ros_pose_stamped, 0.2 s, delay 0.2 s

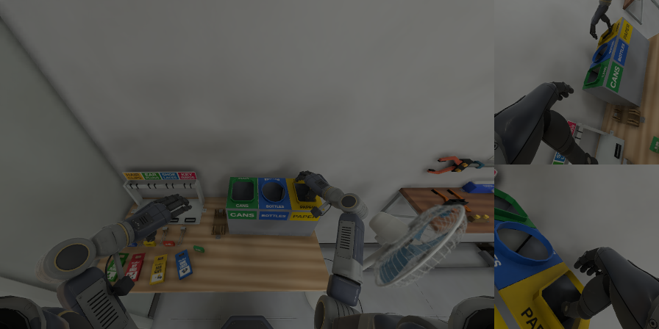R 592 -250 1078, 48 11 -87, 78 40 48, 66, tips 15 6 124, 21 87 125, 4 87 125, -13 88 122, -28 89 109. L 380 240 1166, 47 0 -88, -62 71 -33, 96, tips 15 22 118, 21 -116 118, 4 -116 119, -13 -117 116, -28 -114 95. Base. Head 0 42. Camera 116 0 1649, 74 0 -67, 0 -100 0
right_pose: {position: {x: 0.5919, y: -0.2499, z: 1.0778}, orientation: {x: 0.517, y: 0.817, z: 0.181, w: 0.181}}
right_gripper: {position: 0.0660}
right_thumb: {thumb_x: 0.0150, thumb_y: 0.0063, thumb_z: 0.1241}
right_index: {index_x: 0.0214, index_y: 0.0871, index_z: 0.1254}
right_middle: {middle_x: 0.0039, middle_y: 0.0875, middle_z: 0.1253}
right_ring: {ring_x: -0.0126, ring_y: 0.0879, ring_z: 0.1216}
right_little: {little_x: -0.0276, little_y: 0.0894, little_z: 0.1092}
left_pose: {position: {x: 0.3803, y: 0.2397, z: 1.1657}, orientation: {x: -0.369, y: 0.898, z: -0.090, w: 0.223}}
left_gripper: {position: 0.0960}
left_thumb: {thumb_x: 0.0152, thumb_y: 0.0217, thumb_z: 0.1175}
left_index: {index_x: 0.0210, index_y: -0.1157, index_z: 0.1185}
left_middle: {middle_x: 0.0040, middle_y: -0.1158, middle_z: 0.1194}
left_ring: {ring_x: -0.0126, ring_y: -0.1168, ring_z: 0.1161}
left_little: {little_x: -0.0284, little_y: -0.1137, little_z: 0.0954}
base: {forward: 0.0000, left: 0.0000, turn_left: 0.000}
head: {pan: 0.000, tilt: 0.734}

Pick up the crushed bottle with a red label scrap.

right_pose: {position: {x: 0.5818, y: -0.2493, z: 1.1250}, orientation: {x: 0.486, y: 0.837, z: 0.165, w: 0.189}}
right_gripper: {position: 0.0658}
right_thumb: {thumb_x: 0.0148, thumb_y: 0.0065, thumb_z: 0.1246}
right_index: {index_x: 0.0213, index_y: 0.0874, index_z: 0.1251}
right_middle: {middle_x: 0.0040, middle_y: 0.0876, middle_z: 0.1252}
right_ring: {ring_x: -0.0125, ring_y: 0.0880, ring_z: 0.1216}
right_little: {little_x: -0.0280, little_y: 0.0894, little_z: 0.1091}
left_pose: {position: {x: 0.3804, y: 0.2397, z: 1.1657}, orientation: {x: -0.369, y: 0.898, z: -0.090, w: 0.223}}
left_thumb: {thumb_x: 0.0153, thumb_y: 0.0218, thumb_z: 0.1174}
left_index: {index_x: 0.0212, index_y: -0.1152, index_z: 0.1177}
left_middle: {middle_x: 0.0041, middle_y: -0.1159, middle_z: 0.1194}
left_ring: {ring_x: -0.0126, ring_y: -0.1168, ring_z: 0.1162}
left_little: {little_x: -0.0284, little_y: -0.1138, little_z: 0.0955}
base: {forward: 0.0001, left: 0.0000, turn_left: 0.000}
head: {pan: -0.002, tilt: 0.732}
